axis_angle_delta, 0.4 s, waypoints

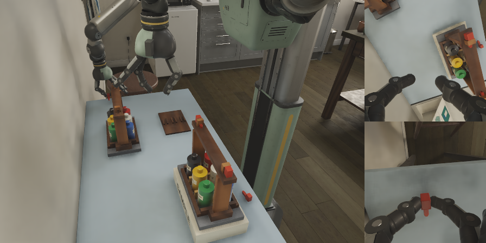R 603 -356 50, -7 -1 -100, -100 0 7, 7, tips 0 -13 144, 23 91 139, 0 12 146, -23 90 139. L 453 258 366, 1 -2 -100, -88 47 -2, 28, tips 0 23 145, 23 -101 131, 0 -22 146, -23 -100 131. Base. Camera 548 824 657, -22 -79 -57, -96 27 0

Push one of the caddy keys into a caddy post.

right position: -1.3 5.7 9.6; rotation: 0.57 0.72 0.39 0.1; gripper: 0.0; thumb: 0.0 2.0 -1.1; index: 0.0 -0.5 0.3; middle: 0.0 -3.2 -1.9; ring: 0.0 -0.5 0.3
left position: 0.0 0.0 0.0; gripper: 2.8; thumb: 0.0 0.0 0.0; index: 0.0 -0.2 -0.2; middle: 0.0 0.0 0.0; ring: 0.0 -0.4 -0.4
base: 0.0 0.0 0.0
